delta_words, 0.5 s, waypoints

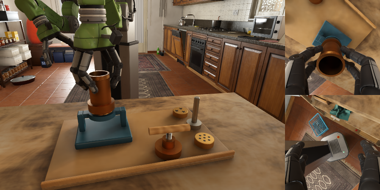R -363 172 858, 46 88 -5, -69 33 -64, 126, tips 18 -74 147, 18 74 147, -18 74 147, -18 -74 147. L -113 164 457, -1 100 0, -70 0 -72, 40, tips 19 25 146, 18 -31 147, -18 -35 147, -18 28 147. Base. Camera 328, 0 39 92, 100 0 0

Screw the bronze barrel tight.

R near 1 cw 1 L down 6 ccw 52 open 7t500504500i500497500m500500499r500503500 B500500500
